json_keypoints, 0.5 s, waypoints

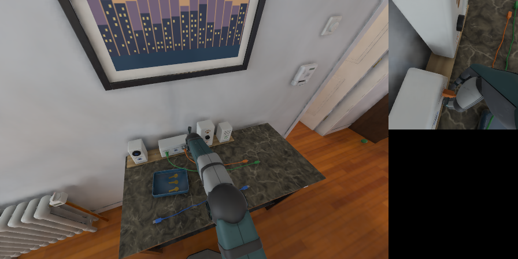R 41 760 67, -55 50 -67, 73 -10 -67, 15, tips 16 26 124, 15 68 125, 7 44 69. Base. Head 75 45. Camera -39 252 769, 18 68 -71, 97 -26 0
{"arm": {"points": [106.9, 700.1, 147.5, 28.2, 762.2, 79.2, 54.1, 758.7, 55.3], "thumb": [16.1, 25.5, 124.1], "index": [15.0, 68.3, 125.2], "middle": [6.7, 43.7, 68.9]}, "base": [0.0, 0.0, 0.000], "head": [1.308, 0.787]}

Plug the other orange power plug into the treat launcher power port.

{"arm": {"points": [126.9, 671.5, 176.5, 45.8, 732.5, 109.4, 75.6, 731.1, 83.6], "thumb": [15.8, 22.4, 124.2], "index": [15.1, 71.5, 125.4], "middle": [5.8, 43.6, 74.4]}}
